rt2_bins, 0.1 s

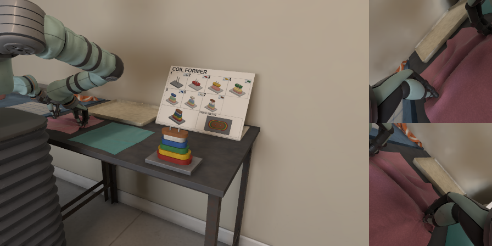R 430 49 14, 1 0 -100, 100 0 1, 0, tips 14 37 105, 17 48 104, 4 45 105. L 429 233 12, 1 0 -100, -100 0 -1, 0, tips 10 -46 102, 17 -35 103, 4 -49 105. Base. Camera -290 -825 407, 85 41 -34, 45 -89 3

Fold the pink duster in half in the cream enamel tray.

0 128 128 132 128 128 128 255 128 128 128 128 128 128 128 128 128 128 128 132 128 128 128 255 128 128 128 128 128 128 128 128 128 128 128 128
